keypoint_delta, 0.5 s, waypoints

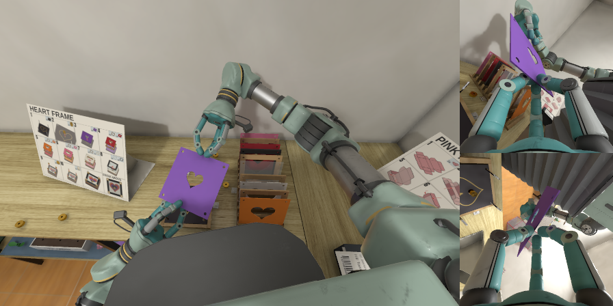R -66 384 327, -36 48 -80, -19 -88 -44, 7, tips 0 -14 146, 9 6 145, -8 6 145. L -132 463 211, 71 -41 57, -17 -89 -42, 0, tips 0 8 146, 5 -4 146, -5 -4 146. Base. Camera 669, 0 76 64, 100 0 0

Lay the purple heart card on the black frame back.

R578478438555592604553599555t500494501i507503501m492504501 L495554487459540567455596561t500478485i473516476m526516476 B500500500
